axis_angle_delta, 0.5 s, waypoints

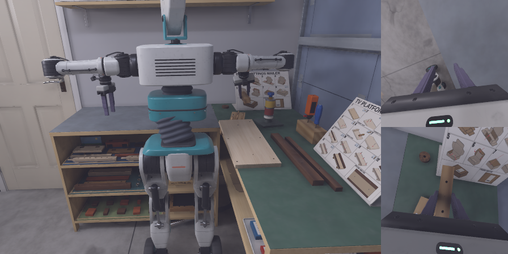R 512 -442 145, 44 -18 -88, -4 -98 19, 40. L 296 418 121, 0 0 -100, 97 -23 0, 60. Base. Camera -1075 -42 542, 93 -1 -36, -2 -100 -2

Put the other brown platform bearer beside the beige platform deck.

right position: 0.2 20.0 0.1; rotation: 0.83 0.29 0.48 0.3; gripper: 3.0
left position: 0.0 0.0 0.0
